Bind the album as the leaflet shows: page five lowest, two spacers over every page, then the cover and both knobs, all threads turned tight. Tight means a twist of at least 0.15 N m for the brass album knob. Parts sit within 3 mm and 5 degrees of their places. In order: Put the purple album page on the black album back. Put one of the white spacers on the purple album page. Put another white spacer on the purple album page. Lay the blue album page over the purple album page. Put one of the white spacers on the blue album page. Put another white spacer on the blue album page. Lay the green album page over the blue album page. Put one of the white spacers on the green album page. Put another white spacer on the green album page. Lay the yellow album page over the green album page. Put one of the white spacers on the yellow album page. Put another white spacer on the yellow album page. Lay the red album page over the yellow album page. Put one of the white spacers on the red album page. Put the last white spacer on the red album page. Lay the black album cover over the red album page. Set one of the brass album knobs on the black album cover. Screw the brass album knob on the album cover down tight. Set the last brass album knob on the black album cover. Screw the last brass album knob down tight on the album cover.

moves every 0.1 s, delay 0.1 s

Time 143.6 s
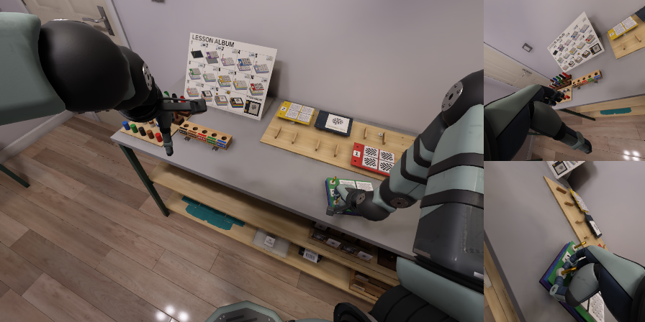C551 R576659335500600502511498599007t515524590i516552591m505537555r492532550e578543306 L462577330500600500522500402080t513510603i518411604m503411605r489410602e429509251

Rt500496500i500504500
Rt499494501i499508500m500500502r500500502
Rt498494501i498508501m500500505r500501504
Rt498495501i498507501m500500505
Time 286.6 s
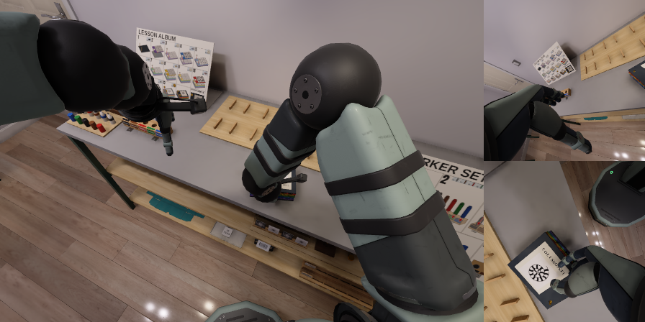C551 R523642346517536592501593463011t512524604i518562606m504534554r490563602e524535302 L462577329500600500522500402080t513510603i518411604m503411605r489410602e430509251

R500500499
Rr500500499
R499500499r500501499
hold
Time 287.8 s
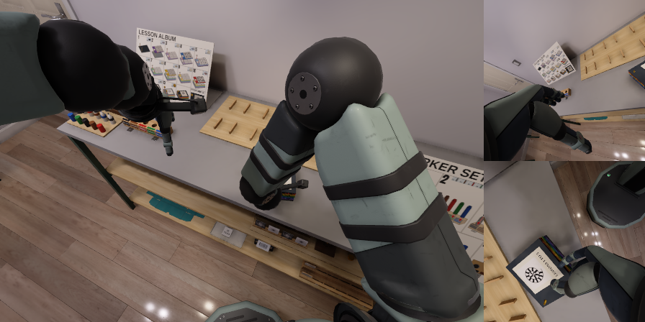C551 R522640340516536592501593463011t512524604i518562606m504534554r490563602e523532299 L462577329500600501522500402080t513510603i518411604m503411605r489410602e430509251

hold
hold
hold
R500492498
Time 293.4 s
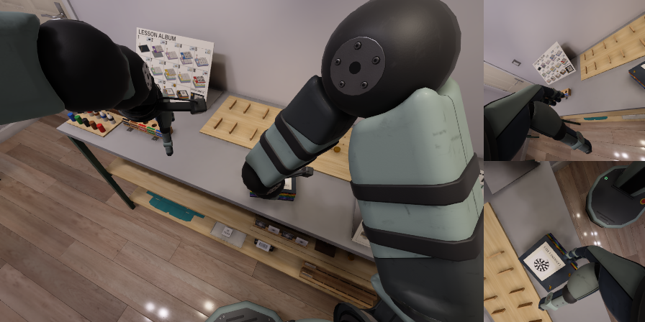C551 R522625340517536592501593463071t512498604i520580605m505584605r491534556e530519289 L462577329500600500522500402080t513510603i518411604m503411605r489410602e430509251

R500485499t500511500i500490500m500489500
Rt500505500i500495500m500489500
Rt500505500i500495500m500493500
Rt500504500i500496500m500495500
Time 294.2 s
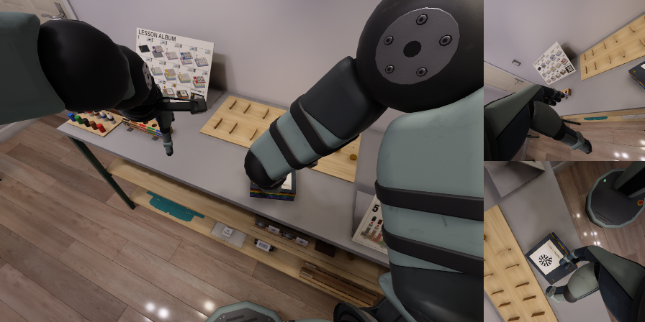C551 R522619340517536592501593463045t513511605i520567605m505569605r491534555e530517287 L462577330500600501522500402080t513510603i518411604m503411605r489410602e428509252

Rt500502500i500499500m500498500 B521525500
B519523500
B511512500
hold
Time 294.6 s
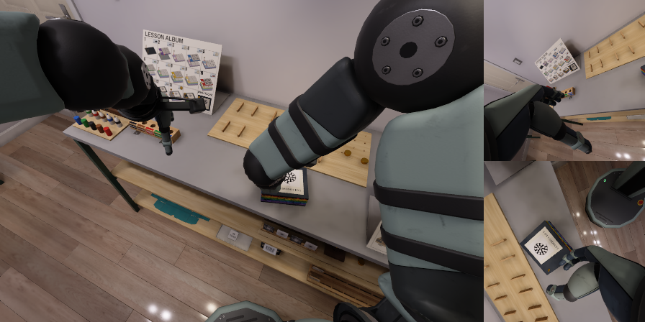C552 R523620340517536592502593463040t513513605i520566605m505567605r491534555e534517286 L462577330501600500522500403080t513510603i518411604m503411605r489410602e432509250

R510497494
hold
hold
hold
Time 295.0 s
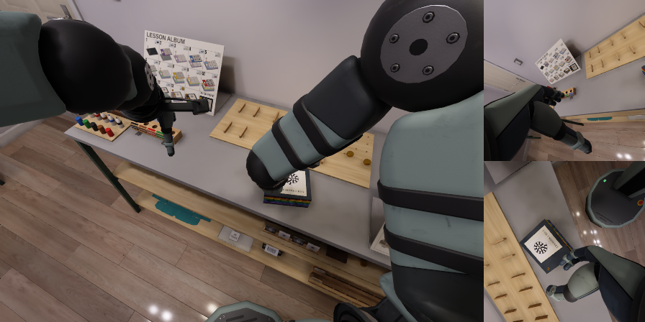C551 R522619340516536592501593464041t513513605i520566605m505567605r491534555e530517288 L462576329499600501522501402080t513510603i518411604m503411605r489410602e428509252

hold
hold
hold
hold
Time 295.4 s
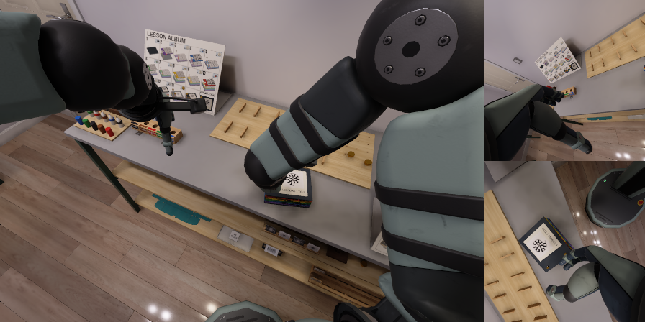C552 R523619340517536592501593463041t513513605i520566605m505567605r491534555e533517286 L462577329501600500522500402080t513510603i518411604m503411605r489410602e430509250

R510503504501506504500
R516506510502513508500
R518507512503515510500
R518507511503515510500
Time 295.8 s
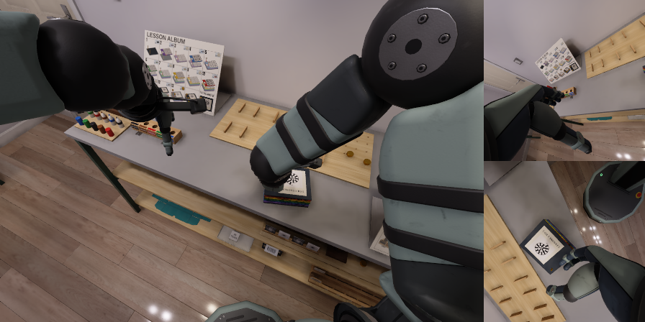C551 R527621343525536590489593466041t513513605i520566605m505567605r491534555e537519291 L462577330500600500522500402080t513510603i518411604m503411605r489410602e430509251

R518506510503515510500
R518504509503516510500
R517505509503515510500
R516505510503515510500
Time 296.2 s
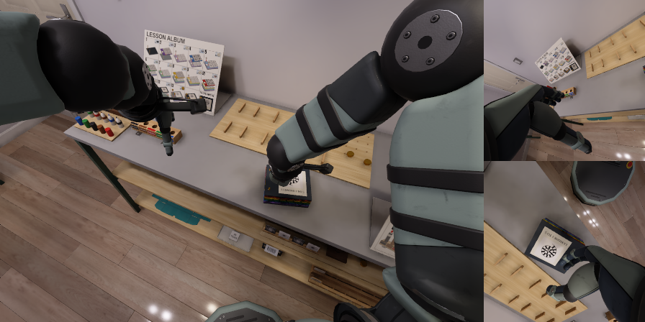C551 R535624348540537584467591475041t513513605i520566605m505567605r491534555e544521295 L462577329500600500522500402080t513510603i518411604m503411605r489410602e430509251

R515505510503515510500
R515505509503515510500
R516504509503515510500
R515504508503515510500
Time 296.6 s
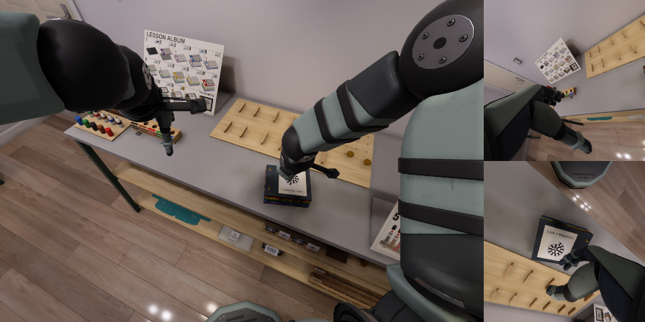C551 R543627352552541575449585488041t513513605i520566605m505567605r491534555e551524298 L462577329500600500522500402080t513510603i518411604m503411605r489410602e430509251

R515504508503515510500
R514504509502515510500e521509506
R514504509502515510500
R515504509503515510500
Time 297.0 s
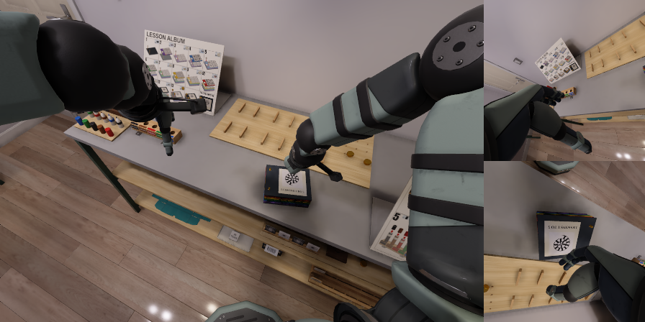C551 R550629357562549561434575507041t513513605i520566605m505567605r491534555e560527300 L462577329500600500522500402080t513510603i518411604m503411605r489410602e430509251

R515504509503515510500
R514504508503515510500
R514503508503515510500
R514503509503515510500
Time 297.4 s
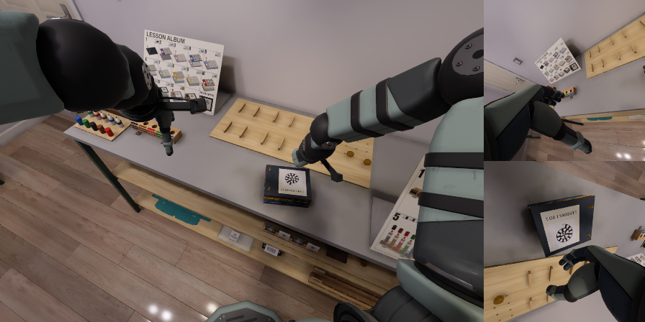C551 R556631360566556550427564524041t513513605i520566605m505567605r491534555e567530301 L462577329500600500522500402080t513510603i518411604m503411605r489410602e429509251

R514504508503515510500
R514504508503515510500
R514503508503515510500
R514503508503515510500
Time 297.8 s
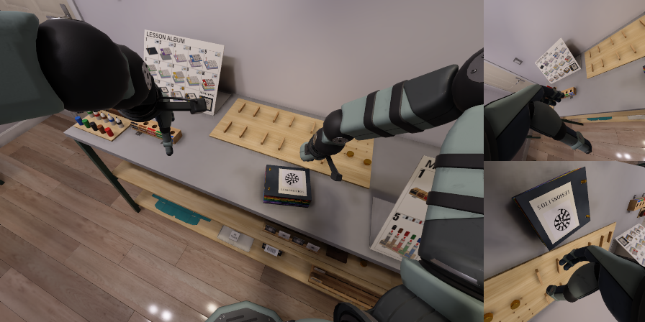C551 R563634364567565537426551544041t513513605i520566605m505567605r491534555e574534302 L462577329500600500522500402080t513510603i518411604m503411605r489410602e429509251

R515503508502515510500
R515503509502515510500
R515504509503515509500
R515504508503515509500
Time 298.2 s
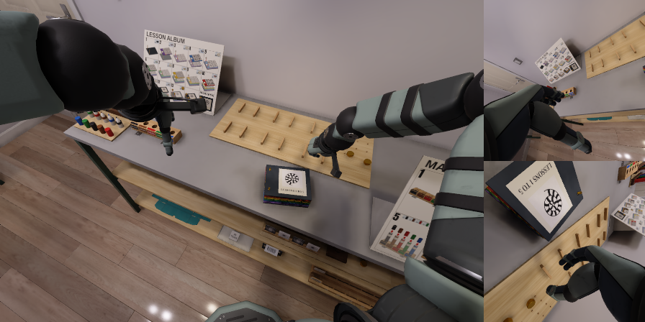C551 R570636368563574524432538562041t513513605i520566605m505567605r491534555e580538302 L462577329500600500522500402080t513510603i518411604m503411605r489410602e429509251

R514503508503515510500e515513500
R514503508503515510500
R515503508503515510500
R516503508503515510500
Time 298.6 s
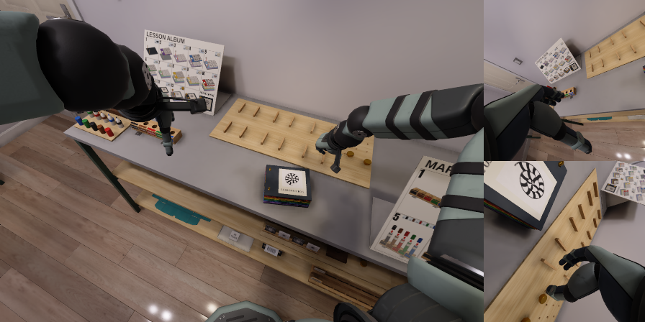C551 R576638372555583513443525579041t513513605i520566605m505567605r491534555e586543301 L462577329500600500522500402080t513510603i518411604m503411605r489410602e429509251

R516504508503515509500
R516504509503515509500
R516503509503515510500
R516503508503515510500
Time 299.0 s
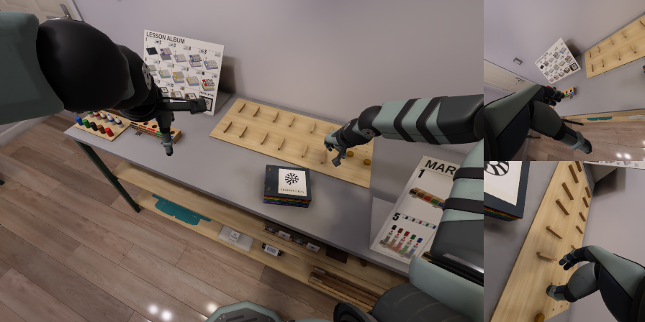C551 R583641376544590505460514591041t513513605i520566605m505567605r491534555e591548301 L462577329500600500522500402080t513510603i518411604m503411605r489410602e429509251

R516504508503515510500
R517504508503515510500
R517504509503515510500
R518504509503515510500
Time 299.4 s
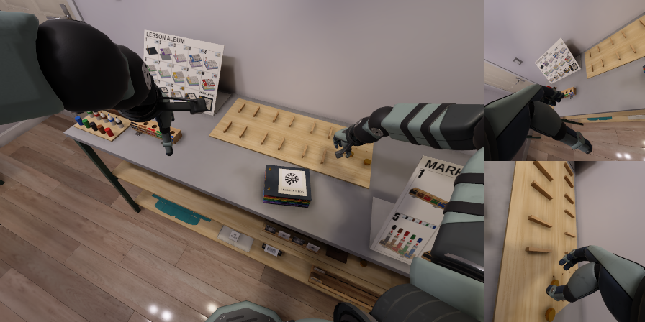C551 R591643381527596500484505599041t513513605i520566605m505567605r491534555e594553301 L462577329500600500522500402080t513510603i518411604m503411605r489410602e429509251

R518505509503515510500
R519505509503515509500
R519505509503515509500
R520505509503515510500
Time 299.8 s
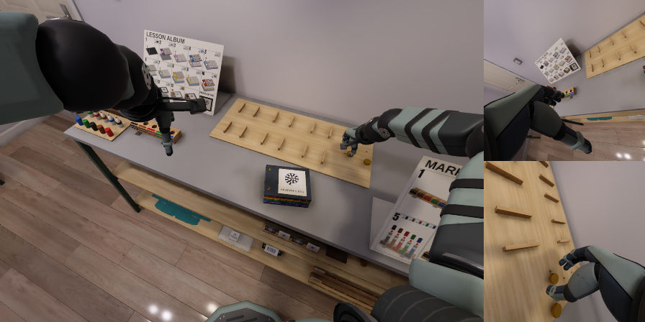C551 R598646385514599499504501600041t513513605i520566605m505567605r491534555e595560302 L462577329500600500522500402080t513510603i518411604m503411605r489410602e429509251

R520505509503515509500
R518504508503513508500
R510502505502507505500
hold
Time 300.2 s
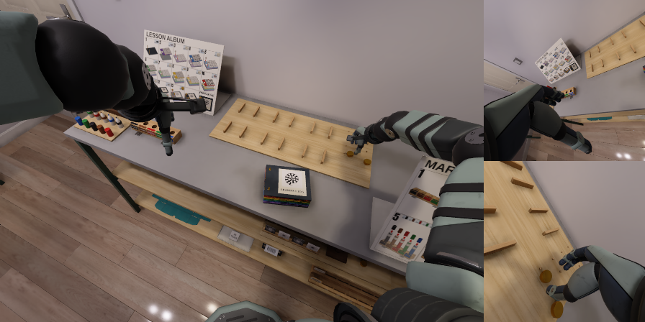C551 R607649390500600501525499597041t513513605i520566605m505567605r491534555e595565303 L462577329500600500522500402080t513510603i518411604m503411605r489410602e429509250

hold
hold
hold
hold
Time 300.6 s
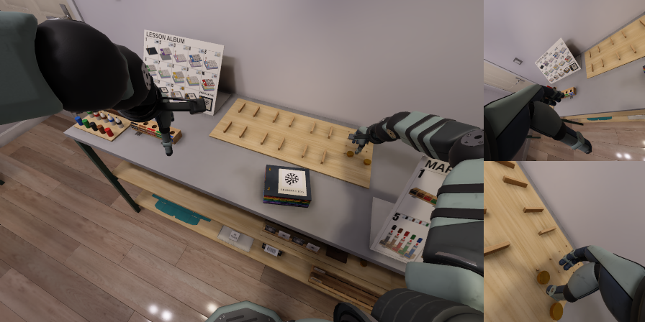C551 R607648390500600501524499597041t513513605i520566605m505567605r491534555e596565303 L462577329500600500522500402080t513510603i518411604m503411605r489410602e429509250

R498499499
hold
R498498498
hold
hold
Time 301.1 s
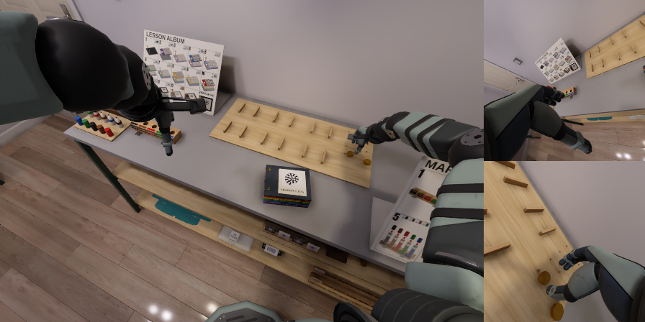C551 R606648390500600501524499597041t513513605i520566605m505567605r491534555e596565303 L462577329500600500522500402080t513510603i518411604m503411605r489410602e429509250

hold
R498509499
R496518500
R497518500 L499500499
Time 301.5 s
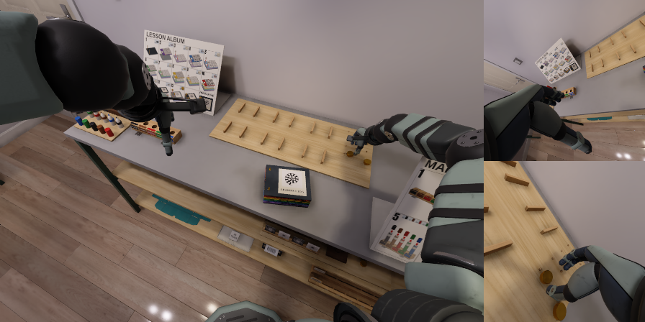C551 R605653390500600501524499597041t513513605i520566605m505567605r491534555e594568305 L462577329500600500522500402080t513510603i518411604m503411605r489410602e429509251

R498514499
R499510499
R499507498
R499503498
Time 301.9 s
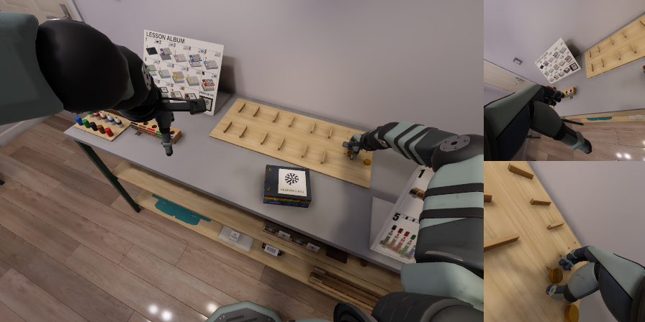C551 R605658390500600501525499597041t513513605i520566605m505567605r491534555e593572306 L462577329500600500522500402080t513510603i518411604m503411605r489410602e429509250

hold
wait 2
Rt500503500i500497500m501496500
Rt500506500i500493500m501493500
Rt500510500i500490500m500490500
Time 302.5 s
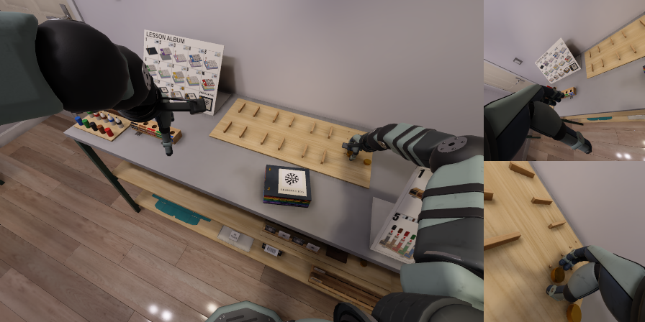C551 R605659390500600501524499597038t513514605i520564605m505564605r491534555e593572306 L462577329500600500522500402080t513510603i518411604m503411605r489410602e429509250

Rt500504500i500495500m500495500
Rt500504500i500496500m500495500
Rt500501500i500499500m500499500
Rt500507499i500496500m500497499r500500499
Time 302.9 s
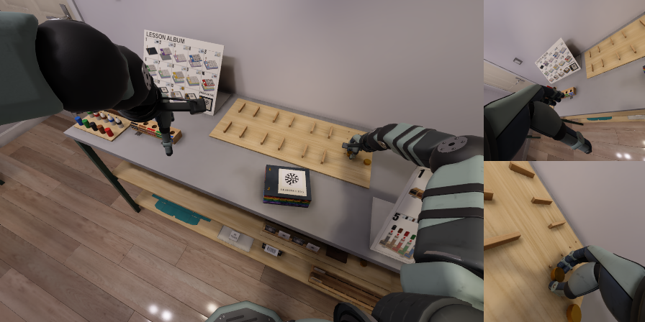C551 R605659390500600501524499597023t513521605i520557605m505556605r491534555e593572306 L462577329500600500522500402080t513510603i518411604m503411605r489410602e429509251

Rt501512497i499494499m500495498r500500498
Rt501514496i499493498m500494498r500500498
Rt501511497r500500498
Ri499492497m499494498r500500498
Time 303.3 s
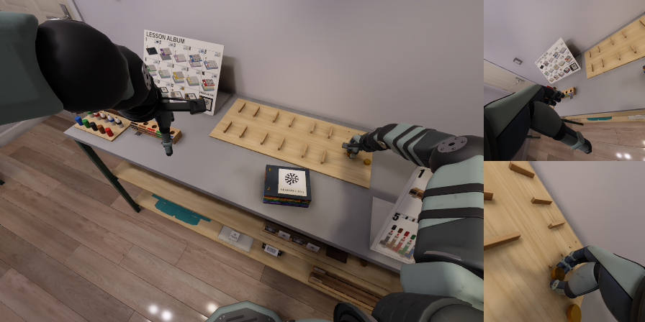C551 R605659390500600501524499597019t513524604i520556605m506555605r491534553e593572306 L462577329500600500522500402080t513510603i518411604m503411605r489410602e429509250

Ri499492498r500500498
Rt501510498i499493499m500496499r500500498
Rt501510498r500500498
Rt501509498i500495499r500500498
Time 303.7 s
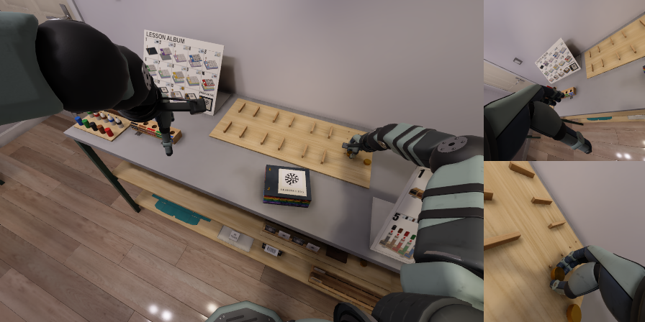C551 R605659390500600501524499597019t512523604i520555606m505554605r491534551e593572306 L462577329500600500522500402080t513510603i518411604m503411605r489410602e429509250

R499497499t501504499i500497499m500499500r500501498
R499493499r500501499
R499487499t501503499i499497499m500499500r500500501
R499482498r500500502
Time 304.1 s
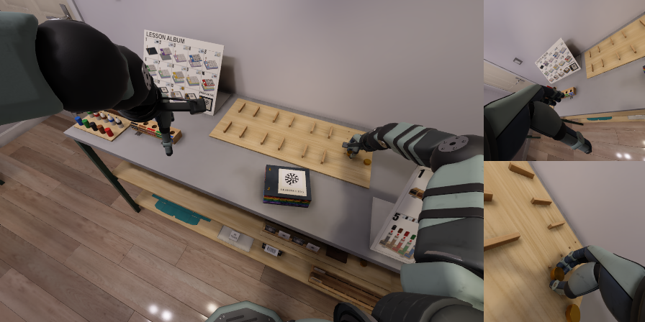C552 R605657390500600501524499597020t513522605i520555606m505554605r491535549e593570305 L462577329500600500522500402080t513510603i518411604m503411605r489410602e429509250

R495479497500498500500t500502500i500498500m500500499r500499503
R488476495500495500500t500504499i500498499e507486492
R478479492500490500500t500505499i500497499m500499500r500500501
R468487490500485500500
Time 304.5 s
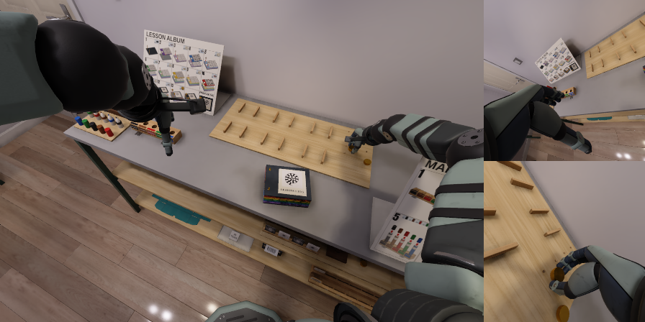C551 R602648389500600502519499598021t512522604i520555605m505555605r491534552e597563302 L462577329500600500522500402080t513510603i518411604m503411605r489410602e429509250

R464493489500483500500t501507499i499495499m500497500r500501499
R464495488500483500500t501508499m500496499r500501498
R465496489500483500500m500497499
R466496489499482500500t501506499i499496499m500498499r500500498
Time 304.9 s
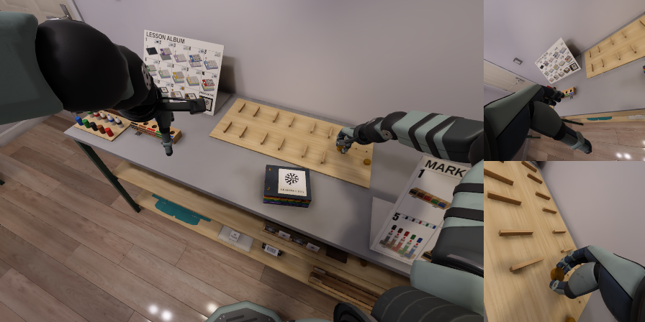C551 R586645384500600501493498600020t512522605i520555605m505554605r491535550e598559300 L462577329500600500522500402080t513510603i518411604m503411605r489410602e429509251

R467496489499482500500t501504499i499497499m500499499r500500499
R468495490500482500500r500500501
R468495490500482500500t501503499r500499502
R469496490500483500500m500499500
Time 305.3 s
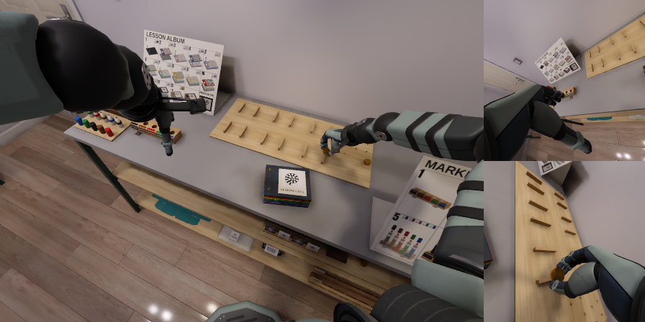C551 R572644380500600501466499594020t513522605i520555605m505554605r491535550e597556300 L462577329500600500522500402080t513510603i518411604m503411605r489410602e429509251

R469496490500483500500r500499502
R469496490500482500500t501506499r500500501
R470496490500482500500t501507498i500496499m500498499r500501499e494500505
R469496489500483501500
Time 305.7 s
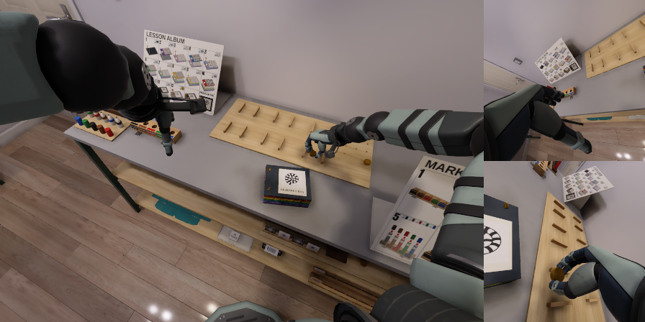C551 R559643376501600501442500581020t513522605i520555605m505554605r491534552e594555302 L462577329500600500522500402080t513510603i518411604m503411605r489410602e429509251

R469496489500483501500t500507499
R468495490500482500500t500508498i499495499m500497499r500500498
R466496490500482500500t501510498i499494499
R465497489500483500500t501509498r500501498
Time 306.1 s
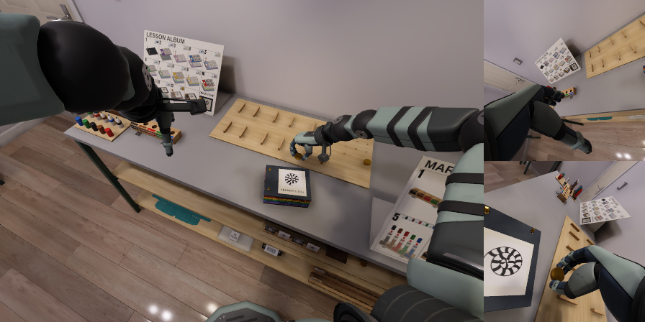C551 R545642372500600501422500562019t513522604i520555605m505554605r491535550e589554305 L462577329500600500522500402080t513510603i518411604m503411605r489410602e429509251

R465497489500483500500t501508498r500501498
R465496488500483500500t501506499i499496499m500498500
R468497489500485500500t501504499m500499500r500500501
R472498491500489500500i499497499r500499502
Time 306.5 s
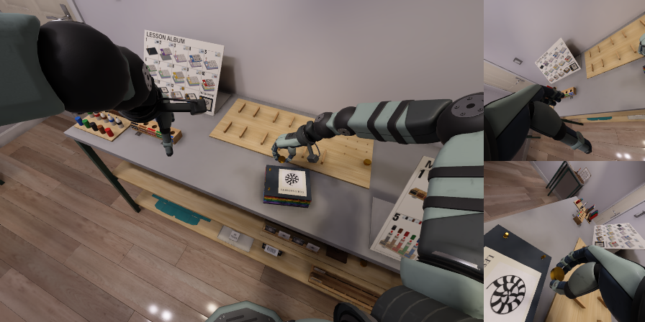C551 R529641367500600501408500540020t513522604i520555606m505554605r491536547e581552309 L462577329500600500522500402080t513510603i518411604m503411605r489410602e429509251

R481499494500493500500t501503499r500499503
R492499496t501503500m500500499r500499503
hold
Rt500507499i500496499m500498499
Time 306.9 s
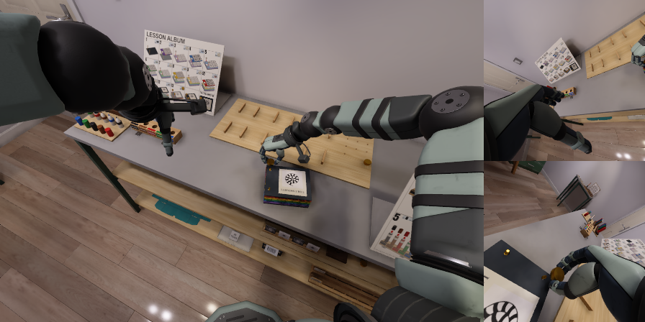C551 R523641365500600501405500532021t513521605i520555605m505554605r491535551e578552310 L462577329500600500522500402080t513510603i518411604m503411605r489410602e430509251

Rt500508498r500500499
Rr500500498
Rt501505499
R499503497
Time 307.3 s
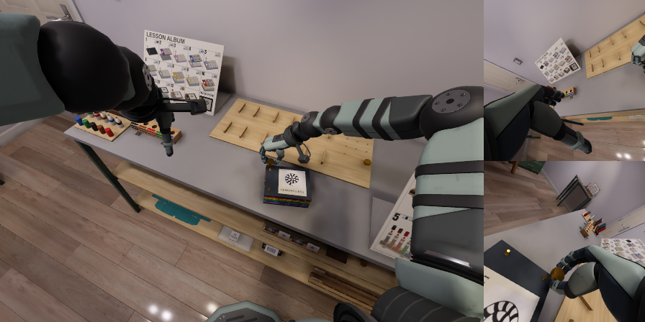C551 R523641365500600501405500532020t512522604i520555605m506554605r491535550e578552310 L462577329500600500522500402080t513510603i518411604m503411605r489410602e429509251

R499508495500501501500m500499500
R499508496r500500501
R500506498
R500505499t501504499i499497499
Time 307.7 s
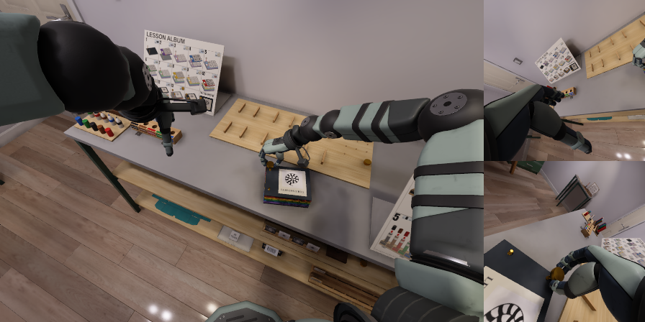C551 R523644364499600500405499533020t513522605i520555605m506554605r491535550e578554310 L462577329500600500522500402080t513510603i518411604m503411605r489410602e429509251

R499504498
R499503498r500500501
R500504498t501507499i500496499m500498499
R500504498t501510498i500494499m500496499r500500499
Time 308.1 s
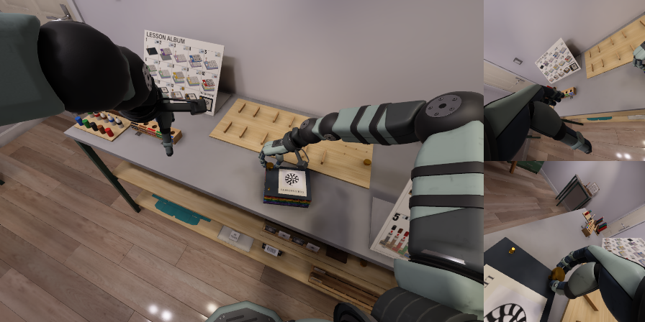C551 R523646364499600501405499533020t513522604i520555605m506554605r491535551e578555311 L462577329500600500522500402080t513510603i518411604m503411605r489410602e429509251

R500504498t501511498i499494499r500500498
R500503498499500499500t502510498
Rt501506499r500501498
R499499499t501503499i499496499m500498499
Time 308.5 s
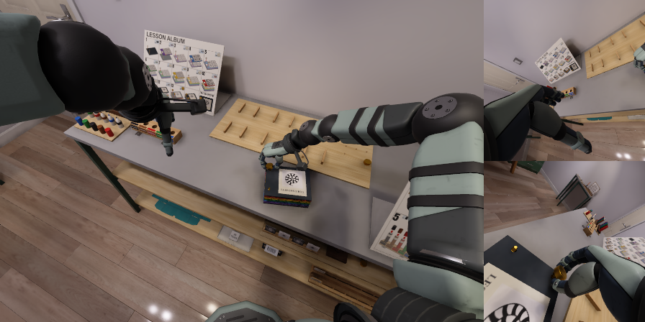C552 R523647364500600500405500533016t513525604i520555605m506553605r491535549e578556311 L462577329500600500522500402080t513510603i518411604m503411605r489410602e429509251

Rt501502500m500499500
R500498499501500501500t500501500i500497499r500499502
R501494499503500504500t500501500i500498499m499500500r500499503
R502490500504501507500r500499503
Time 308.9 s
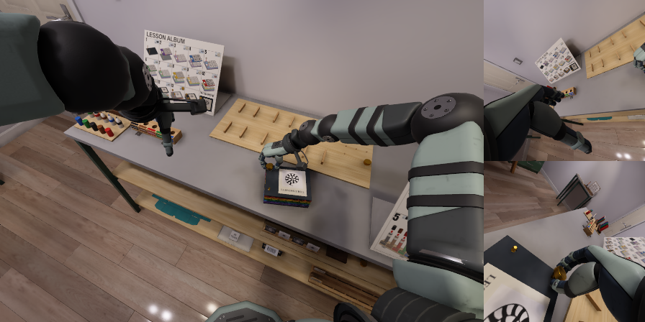C551 R523647364499600501405498533018t513523605i520554605m506553605r491535549e580556311 L462577329500600500522500402080t513510603i518411604m503411605r489410602e429509251

R503490501504501507500m500501500r500500502
R504492502504500507500t500501500r500500502
R502495502503500504500
Ri500499500m500499500r500499502
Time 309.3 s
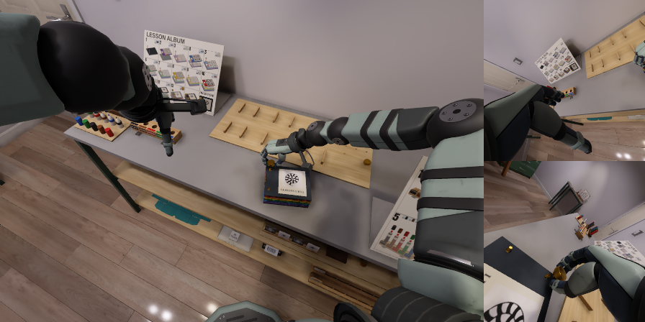C551 R524643365488599507406487533019t513522605i520554605m505554605r491535552e585557308 L462577329500600500522500402080t513510603i518411604m503411605r489410602e429509251

hold
hold
R507499487499500498500e508499495
R515499476497499496500
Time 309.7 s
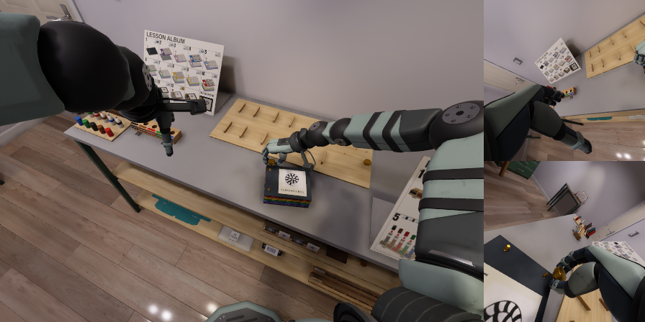C552 R525643365489599507406487533019t513522605i520555605m505554605r491534554e587556307 L462577329500600500522500402080t513510603i518411604m503411605r489410602e429509250

R518498471497499495500
R516500472496500494500
R511505481497500494500
R505509490498500496500
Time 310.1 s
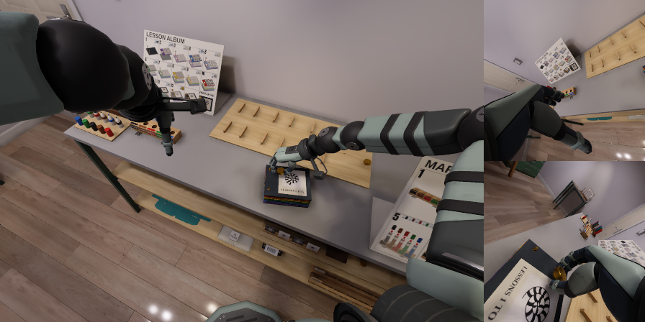C551 R533644353497600502406497533019t513522605i520555605m505553605r491534554e591552303 L462577329500600500522500402080t513510603i518411604m503411605r489410602e429509251

R501509496498500498500
R500507499
R499503499500500499500
hold
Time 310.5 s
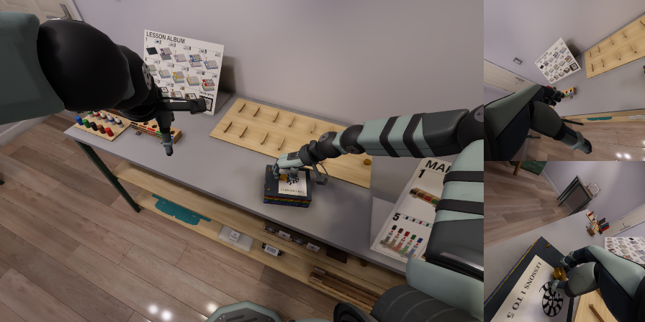C552 R533648352500600500406500533019t513522605i520555605m505554605r491534554e590553304 L462577329500600500522500402080t513510603i518411604m503411605r489410602e429509250

hold
hold
hold
Rt500501500i500499500
Rt500499500i500501500m500501500
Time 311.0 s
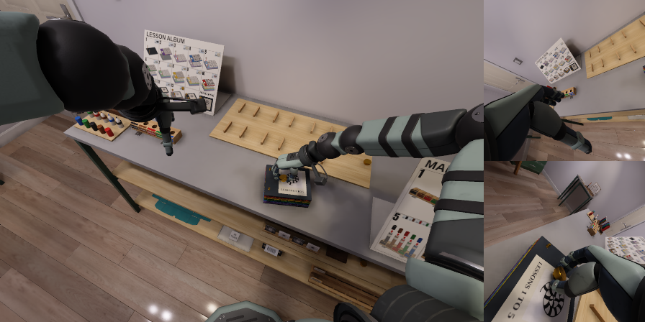C551 R533648352500600500406500533019t513522605i520555605m505554605r491534554e589553304 L462577329500600500522500402080t513510603i518411604m503411605r489410602e429509251

hold
Rt500499500i500501500m500502500
Rt500499500i500502500
Rt500497500i500503500m500503500
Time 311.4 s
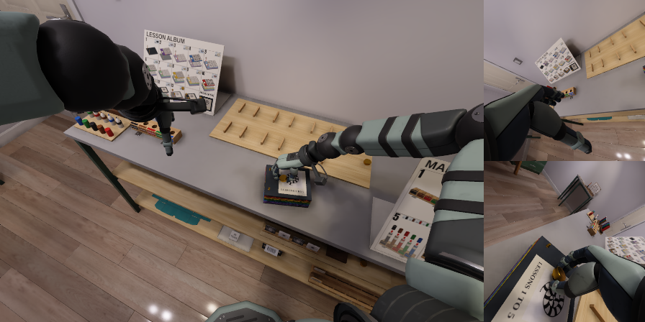C551 R533648352500600500406500533023t513521605i520557605m505555605r491534554e589553304 L462577329500600500522500402080t513510603i518411604m503411605r489410602e429509251

Rt500494500i500506500m500507500
Rt500493500i500507500m500509500r500500501
hold
Rt500498500m500503500r500500501
